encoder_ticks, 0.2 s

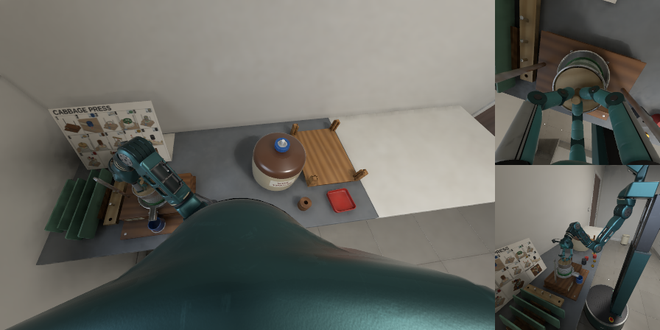R joints -41 27 112 27 -96 158, 392 355 176, 3 16 -99, -23 -96 -16, 11, tips 0 -14 152, 11 6 151, -13 7 152. Torso joints 671. Base. Camera 96 -7 749, 49 -6 -87, -11 -99 0
1583,2354,3328,2354,961,3844,11,0,-14,152,11,6,151,-13,7,152,671,0,0,2048

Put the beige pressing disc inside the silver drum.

1583,2346,3323,2354,973,3838,0,1,-7,148,4,2,147,1,4,145,671,0,0,2048
